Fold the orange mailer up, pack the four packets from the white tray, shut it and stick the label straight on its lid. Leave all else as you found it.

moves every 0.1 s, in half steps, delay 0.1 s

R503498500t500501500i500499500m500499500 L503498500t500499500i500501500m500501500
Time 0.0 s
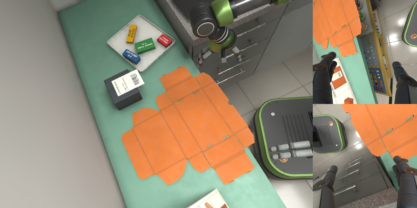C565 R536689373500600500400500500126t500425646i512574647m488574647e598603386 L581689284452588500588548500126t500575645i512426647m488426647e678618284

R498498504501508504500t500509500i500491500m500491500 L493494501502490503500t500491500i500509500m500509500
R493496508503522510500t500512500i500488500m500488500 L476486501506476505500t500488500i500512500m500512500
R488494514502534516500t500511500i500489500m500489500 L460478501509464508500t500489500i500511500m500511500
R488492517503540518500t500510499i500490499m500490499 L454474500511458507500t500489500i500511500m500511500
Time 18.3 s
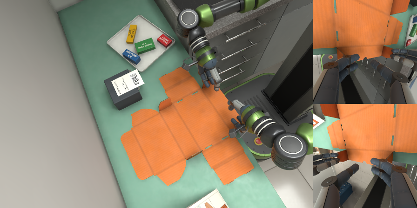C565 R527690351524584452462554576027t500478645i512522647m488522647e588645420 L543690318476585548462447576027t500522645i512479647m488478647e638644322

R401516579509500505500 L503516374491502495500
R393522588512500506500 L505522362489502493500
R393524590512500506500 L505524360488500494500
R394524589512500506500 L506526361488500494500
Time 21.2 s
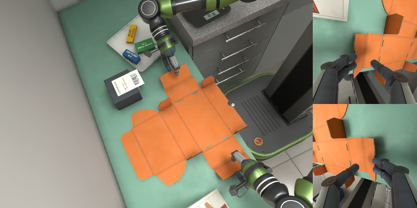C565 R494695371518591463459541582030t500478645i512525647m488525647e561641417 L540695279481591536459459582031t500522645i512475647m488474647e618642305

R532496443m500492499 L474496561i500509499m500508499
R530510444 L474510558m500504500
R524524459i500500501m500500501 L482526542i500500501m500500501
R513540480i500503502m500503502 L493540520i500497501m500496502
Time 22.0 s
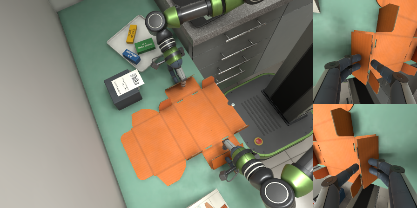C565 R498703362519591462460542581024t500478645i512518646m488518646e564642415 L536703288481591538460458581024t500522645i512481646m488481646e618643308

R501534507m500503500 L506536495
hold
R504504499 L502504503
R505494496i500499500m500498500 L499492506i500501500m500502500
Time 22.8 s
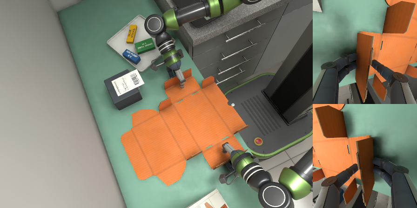C565 R498706363519591462460542581031t500478645i512526648m488525648e562641415 L536706287481591537459458581031t500522645i512474648m488475647e618643306

R509460485i500494499m500493499 L496460518i500506499m500507499
R515446473i500493498m500493498 L489446529m500507498
R521440461i500493498m500493498 L482440542i500507498m500508498
R528444451i500493498m500493498 L476444551i500507498
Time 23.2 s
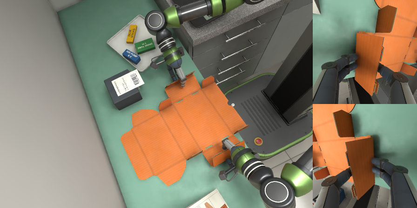C565 R499699361519591463460542581029t500478645i512523647m488523647e564642415 L535699289481591537459458581029t500522645i512476647m488476647e619643308

R532458443m500493499 L474456558i500507498m500508499
R535472437i500494499m500494499 L470472563
R532484443 L472486559
R524494456i500498500m500498500 L480494546m500502500
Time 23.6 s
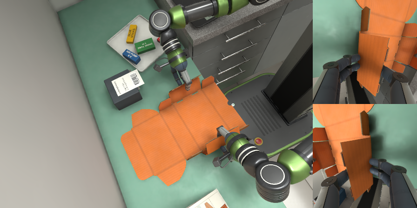C565 R503692352519591463459542581024t500477646i512518645m488518645e567642414 L531692298481591537459459582024t500523646i512482645m488483646e620643311

R518498474i500500501m500500501 L488498530i500500501m500500501
Rt500501500i500501501m500501501 Lt500499500i500499501m500498501
R506500495i500502501 Li500498501m500497501
Ri500502501m500502501 Li500497501m500497501
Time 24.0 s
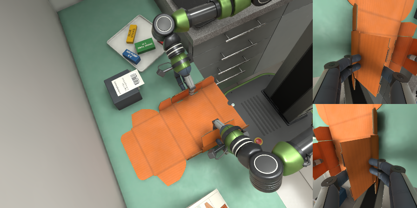C565 R505691348519591463460542581023t500477646i512518646m488517646e569643413 L528691303481591537460458581023t500523646i512483645m488484646e620644312

Ri500503501m500503501 Lm500496501
Li500496502m500495501
R499500506i500504501m500504501 L505500496i500496502m500495501
R485494537i500504501m500504501 L522494460i500495502m500494502
R468488570i500504501m500505501 L540486424
R459476587i500504501m500504501 L548472408
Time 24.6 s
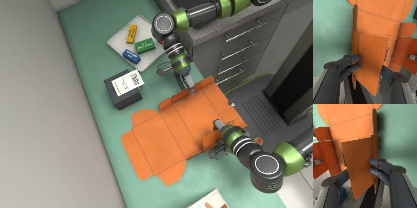C565 R505691349519591462459542581025t500478646i512520646m488519646e568643413 L529691301481591537460458581025t500522646i512481646m488481646e620643312

R461464583i500501500m500501500 L543456419498500501500i500499500m500499500
R472450559506500501500i500499500m500499500 L532442450488498507500i500501499m500501499
R484442535512498499500 L524436482477496513500m500502499
R486442508515498496500 L523446513468496517500
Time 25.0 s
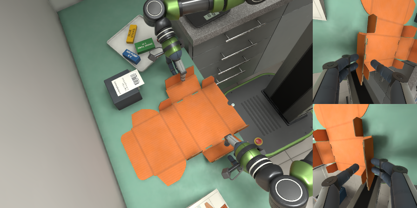C565 R498686362519591462460542581028t500478646i512522647m488523647e565642415 L536685288479591536460458582028t500522646i512478647m488477647e620643309

R481450489516498495500 L527460535466496518500
R460466465519498495500 L538482556464494523500
R442480448524498494500 L549496573463494524500
R426492433526498495500 L556506583460494526500
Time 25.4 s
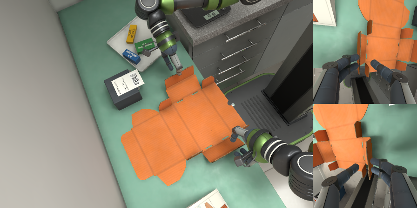C565 R495678362521593471460536584027t500478646i512521647m488522647e559640413 L540678291469593518461470587027t500522646i512478647m488478647e631645318

R422500429528498494500t500501500i500499500m500499500 L559512586460494526500t500499500
R436512430526498495500m500498500 L560522578462494529500i500501500m500501500
R454528434524498494500t500504500i500496500m500496500 L559534566466496534500i500501500
R473554432525496496500t500506498i500495498m500495498 L555550551471498540500t500496499i500503499m500503499
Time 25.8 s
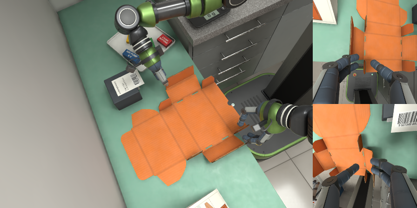C565 R482678351526596486460524588025t500478646i512521647m488521647e542632404 L548680304455589495461485591026t500521646i512479647m488479647e656641332

R486570433525496496500t500502500i500497500m500497500 L553562540476500544500t500498500i500503500m500503500
R494558449t500506498i500495499m500495499 L551570534477500546500t500496499i500503499m500503499
Rt500499501i500501501m500501501 L552572531477500546500t500499500i500502500m500502500
Ri500501500m500501500 L552572531477498546500t500497500m500502500
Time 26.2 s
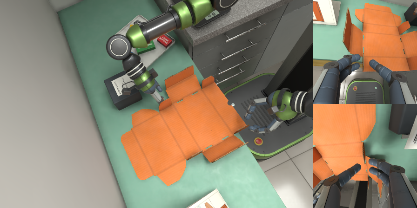C565 R479688340529596500458513590017t500483645i512517646m488516646e532623393 L556689312436575483464490593020t500519645i512481646m488481646e677631337

L550568529477498543500t500493498i500505499m500505499
L539550518483498531500t500499500i500501500m500501500
L523530507t500503501i500500501m500499501
Lm500498501
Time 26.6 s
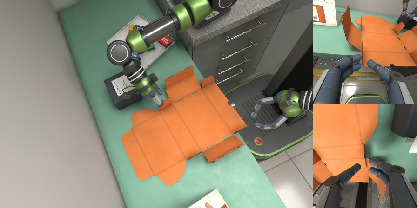C565 R479689339528596500458512590018t500482646i512517646m488517646e532623393 L563700317421555474465493593012t500514644i512484646m488485646e686626332

hold
Lt500501500
hold
R508516501 L488506497498500507500
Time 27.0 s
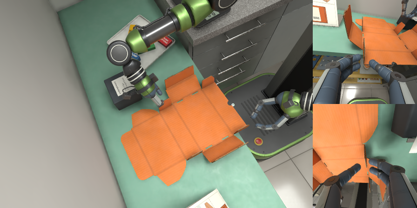C565 R478689339528596500458512590018t500482646i512517646m488517646e532623393 L564701317419552473465494593018t500518646i512483647m488483647e686626331

R514550499 L466520488492500519500
R519572498502500499500 L447530480486500528500
R517574499 L443534478485500529500
R513554500 L455526481487498523500
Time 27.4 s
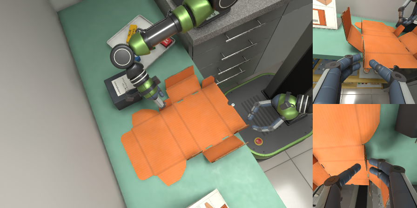C565 R480695339529596500458512590018t500482646i512517646m488517646e532622392 L560703315415545472466494594018t500518645i512483647m488483647e682630331

L474516490
hold
R504500502 L500500500500500503500
Rt500505500i500496500m500496500 Lt500495500i500506500m500505500
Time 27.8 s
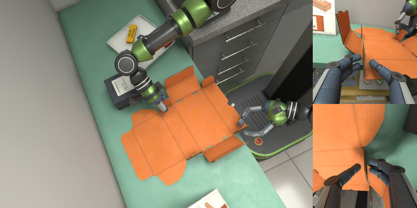C565 R481702339529596501458512590018t500482646i512517646m488517646e531621391 L553707313412535469465496594018t500518645i512483647m488483647e675634329

hold
Rt500505500i500496500m500496500 Lt500495500i500506500m500505500
Rt500505500i500496500m500496500 Lt500495500i500506500m500505500
Rt500505500i500496500m500496500 Lt500495500i500506500m500505500
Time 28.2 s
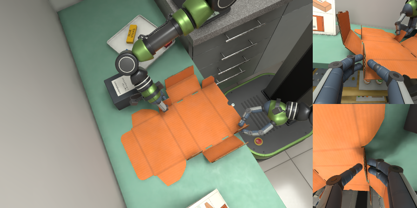C565 R482702339529596501458512590011t500486646i512514646m488514646e531621391 L553707313411534469465495594009t500514645i512488647m488487647e674634329

Rt500505500i500496500m500496500 Lt500495500i500506500m500505500
Rt500505500i500496500m500496500 Lt500495500i500505499m500506500
Rt500504500i500496500m500495500 Lt500495497i500505497m500504498
Rt500501500i500495500m500501500 Lt500484491i500514493m500512494
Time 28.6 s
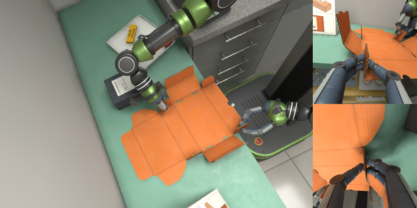C565 R482702339529596501459512590001t500492646i512510646m488510647e531621391 L553707313411534469465495594001t500510646i512492648m488492647e674634329

Rt500511494i500493496m500492496 Lt500475484i500521488m500520489
Rt500522487i500485492m500484492 Lt500473482i500523487m500521488
Rt500529481i500479488m500477488 Lt500474483
R504496502498500507500t500527482 L500496503502500493500t500474484
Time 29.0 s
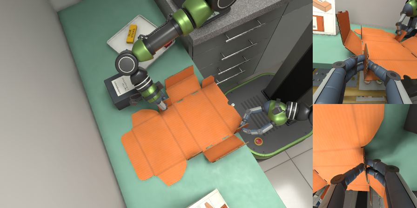C565 R482702339529596501459512590000t500494645i512508646m488509646e531621391 L553707312411534469465495594000t500508644i512494646m488494646e674634329

R511492504493498520500t500526483i500479489 L496490501508500478500
R518490507489498531500 L490484500514498466500
R525488509485500537500 L489480496518498458500
R526488508484500538500 L486480495520496457500
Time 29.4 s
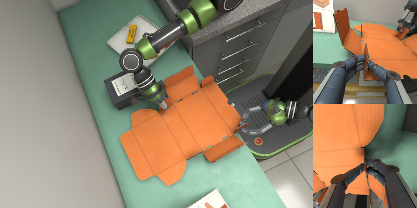C565 R482702339521598498457511590000t500495644i512508646m488509646e538627395 L553706312415543470465495593000t500508644i512494646m488493646e675633329

R526490508485500539500 L484482492520496457500
R526492508485500539500 L481484492519496455500
R526494508483500541500i500477488m500479490 L480486490519496455500
R527496509482500539500 L480486490520496454500
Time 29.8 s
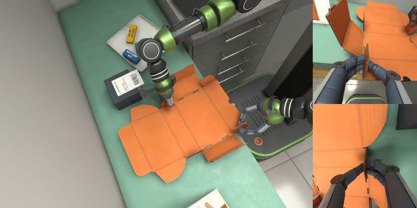C565 R485700341499600490455508589000t500495644i512509646m488508645e554637402 L551703312429565475462494592000t500507644i512495645m488492646e674634330

R526496510483500541500 L480488490520496454500i500521489m500523487
R526498510483500541500 L480490490520498454500
R526500510483500541500 L477492490519498453500
R526502510483500541500 L477492490519498453500
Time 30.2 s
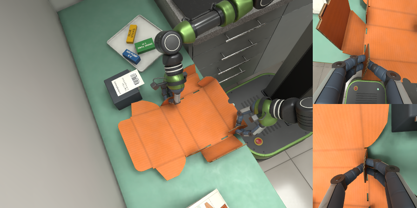C565 R488699342476595482454506588000t500495644i512509646m488508645e569642410 L548702310448583481458494591000t500507644i512495645m488492646e665638329

R526502510483502541500 L477494490519498453500
R526504510483502541500 L477496490517498454500
R526504510482502539500i500476487m500480491 L477498490519500455500
R525506509482502539500 L475498491520500454500
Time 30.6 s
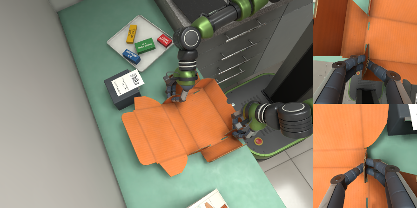C565 R492700344456586474454503589000t500495644i512509646m488508645e582644417 L545702308472595490456496590000t500507644i512495645m488492646e650643325

R525508509483502541500 L478500492520500454500
R523510510483502541500 L478502492519500453500
R523512510483502541500 L478504492519500453500t500475485i500520490m500524487
R519512508486502534500 L482504493516502462500
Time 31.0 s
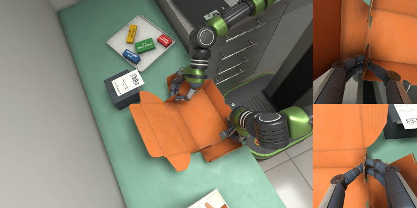C565 R495700345438571467454501589000t500495644i512509646m488508645e593644424 L542702307496600500455498589000t500507644i512495645m488492646e633645319

L488502497512502476500
R508506504496500511500
R504504502
Rt500525484i500475486
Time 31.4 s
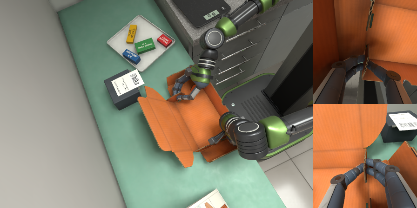C565 R497701346428560464455500589000t500495644i512509646m488508645e598643427 L540702306513599507455500589000t500507644i512495645m488492646e622644315

hold
hold
R507506502498502504500 L496504498500502497500
R512510506496502508500 L490506497502504496500m500525486
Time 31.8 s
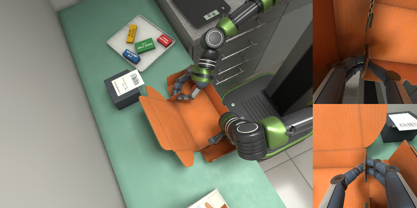C565 R497701346428559464455500589000t500495644i512509646m488508645e598643427 L540702306513599507455500589000t500507644i512495645m488492646e621644315

R517512509496504511500 L486510495502506496500
R517514509494504512500 L486512495502506496500
R517516509496504511500 L485512494502506496500
R517518509495504509500 L486514495502506496500
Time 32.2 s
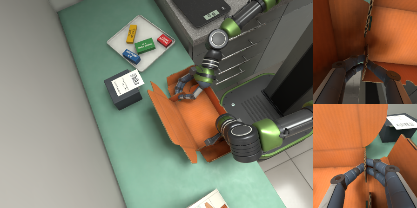C565 R499702347424554464457500590000t500495644i512509646m488508646e600643429 L538703305516598507458500591000t500507644i512494646m488493646e618643314

R519520508495502509500 L489512496
R518522507495502509500
R516522508496502511500 Li500522488m500523488
R516524508496504508500
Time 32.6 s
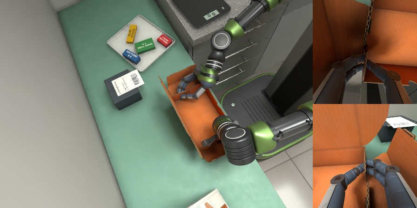C565 R501704348420548464459500591000t500495644i512508645m488508646e602643431 L537704304519598508460500592000t500507644i512493647m488493645e614643313

R513522507
R509518505
R505510504
R501504502501500502500t500526483i500479490m500478488
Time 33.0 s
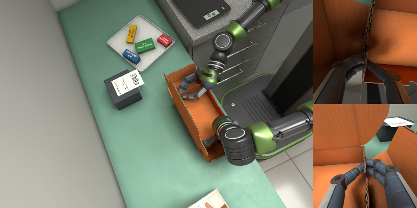C565 R502705349418545464460501592000t500495644i512508645m488508647e602642431 L536704304519598508460500592000t500507644i512494647m488493645e614642313

R500504500
R500504500
hold
hold
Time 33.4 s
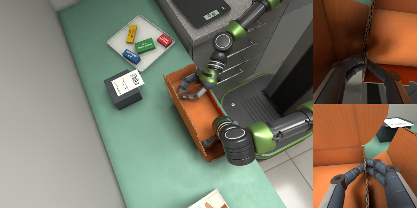C565 R501705349418544465460500592000t500495644i512508646m488508647e602642432 L536704304519598508460500592000t500507644i512494647m488493645e614643313

L498504501t500481490i500518491m500517492
L501500502t500493497i500506498m500506498
L502498503t500501500i500499500m500499500
L505488504t500502500i500498500m500498500
L508454507t500503500i500497500m500498500
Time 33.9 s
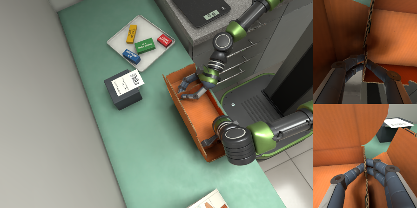C565 R501705349418544465460500592000t500495644i512508646m488508646e602642432 L536704304518598508460500592000t500509644i512492647m488491646e614643313

L512414509500500503500t500499499i500501499m500501499
L512392503500498513500t500504500i500496499m500497500
L513392497501496524500t500505501i500494499m500496500
L513406487502494532500t500515502i500486500m500487501
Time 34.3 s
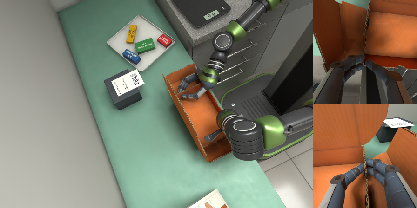C565 R501705349418544464460500592000t500495644i512508646m488508647e602642432 L538691305514599508460499592005t500511644i512489646m488489646e617643314

L508422478504492535500t500506501i500495500m500495501
L506446462504492535500t500512500i500490500m500489500
L505468448503492536500t500511500i500489500m500488500
L505486428502492539500i500489500
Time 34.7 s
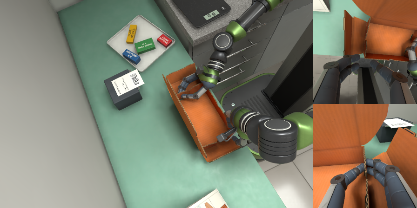C565 R501705349418544464460500592000t500495644i512508646m488508647e602642432 L539679301494599510457489590027t500523645i512479646m488479646e625644316

L504498414503492540500t500506500
L504504404503492543500
L501510403503492543500
L496518410502492542500
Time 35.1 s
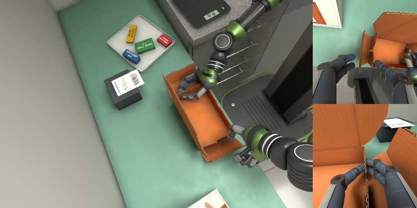C565 R501705349418544464460500592000t500495644i512508646m488508647e602642432 L538678287470595511457477587044t500531645i512470647m488470646e629644317

L488526419501492540500
L479540430502492539500
L471552446502492539500
L470562470501492537500
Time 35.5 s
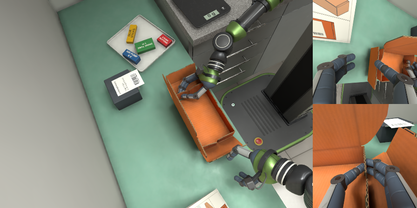C565 R501705349418544464460500592000t500495644i512508646m488508647e602642432 L536683274449585511461465585045t500531645i512470647m488470646e630644316

L471564492501492534500
L480548503500494523500
Ri500478488m500479488
hold
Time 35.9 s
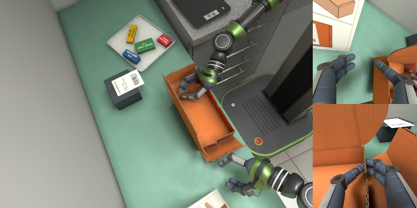C565 R501705349418544464460500592000t500495644i512508646m488508647e602642432 L531692271434575509464458583045t500531645i512470647m488470646e629644316

hold
L501500502
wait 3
L498500501
hold
hold
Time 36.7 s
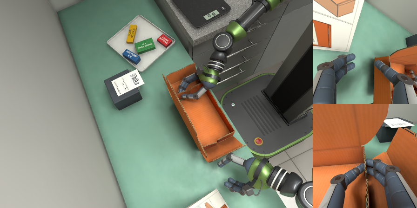C565 R501705349418544464460500592000t500495644i512508645m488508646e602642432 L530693271434574509464458583045t500531645i512470647m488470646e629644316

hold
L501498502
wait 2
L495502519501500502500
L488502540
L479494567496498501500
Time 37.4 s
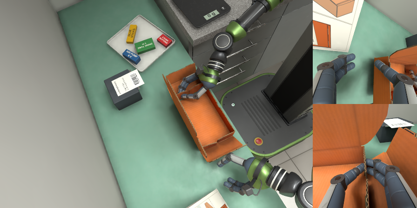C565 R501705349418544464460500592000t500495644i512508645m488508646e602642432 L530693272434574509464458583045t500531645i512470647m488470646e629644316

L469484584487498500500
L465484592480496500500
L462492592477496500500
L468508583477496503500
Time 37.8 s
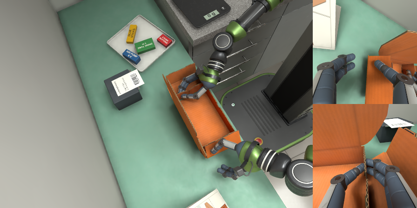C565 R501705349418544464460500592000t500495644i512508645m488508646e602642432 L525692284434575504463463585045t500531645i512470647m488470646e635644321

L472522572478498504500
L480536556476498506500t500501501
L486544541476498508500t500498500i500503500m500503500
L492546526473496508500t500495499i500504499m500504499
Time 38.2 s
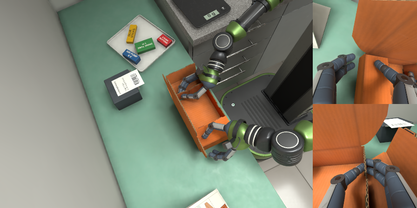C565 R501705349418544464460500592000t500495644i512508645m488508646e602642431 L520694296433574493462474589045t500531645i512470647m488470646e640644323

L497542515471496508500t500488497i500509498m500509498
L502536506469498506500t500484495i500512497m500512497
L504530502469498506500t500492498i500507499m500506499
L506524498472500504500t500495500i500504500m500505500
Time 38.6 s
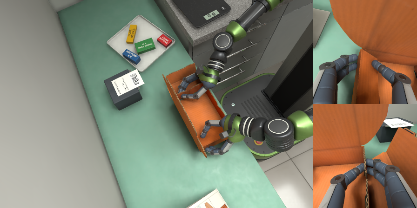C565 R501705349418544464460500592000t500495644i512508645m488508646e602642431 L519701299430568480461487591028t500522643i512477645m488477645e643644323

L506518495475500504500t500496500i500504500m500506499
L505514494484500505500t500495500i500506499m500507499
L504512492491500505500t500494499i500506499m500507499
L504512492496500505500t500493498i500506499m500506499
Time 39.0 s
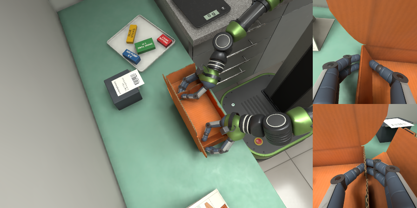C565 R501705349418545465460500592000t500495644i512508645m488508646e602642431 L519704299428563470461499592019t500518643i512482645m488482644e645644323

L504512492499498506500t500491498i500506499m500506499
L504510492504498505500t500490497i500506499m500506499
L504508492505500504500t500489497i500506499
L504510492508500504500t500488496i500506498m500506498
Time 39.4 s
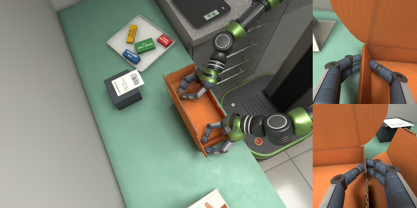C565 R501705349418544465460500592000t500495644i512508645m488508646e602642431 L520705298426560469460499592015t500517643i512485645m488485644e646643323

L502510493510500503500t500487495i500506498
L502510496t500486495m500506498
Li500506498m500507498
Lt500485494i500507497
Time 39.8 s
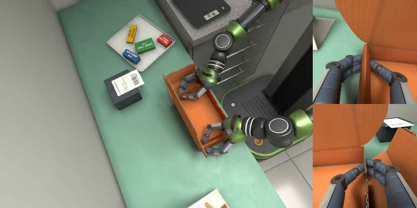C565 R501705349418544465461500592000t500495644i512508645m488508646e602642431 L520705298425559472461494592014t500517643i512487644m488486644e645643324

Lt500485494m500508497
Lt500484493i500508497m500509497
Lt500483493
Li500509497m500510497
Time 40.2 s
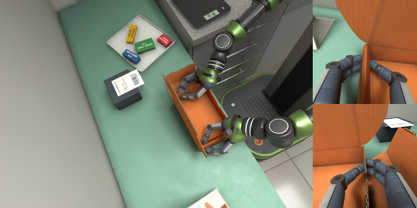C565 R501705349418545465461500592000t500495644i512508645m488508646e602642431 L520705298425559472461494592013t500516643i512487644m488486644e645643324

Lt500482492i500509496m500511496
Li500510496
R503506500502500499500t500524485i500479489m500481490
R503504500504500492500t500520489i500483492m500485493 Lt500484493i500509497m500510497
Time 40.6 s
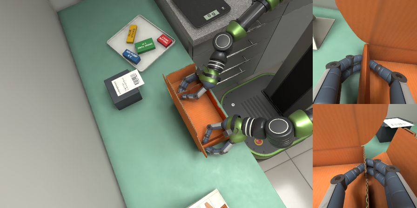C565 R501705349418545465461500592000t500495644i512508645m488508646e602642431 L520705298425559472461494592012t500516643i512487644m488486644e645643324

R503504500508500484500t500517491i500485493m500487494 L502508496t500487495i500506498m500507498
R503504500506500485500t500515492i500487494m500489495 L502514496500500497500t500490497i500504499m500505499
R503504500504500489500t500513493i500488495m500490495 L503522498498500497500t500491497i500503499m500504499
Rt500512494i500489496m500491496 L503526498495500496500t500492498i500502499m500503499
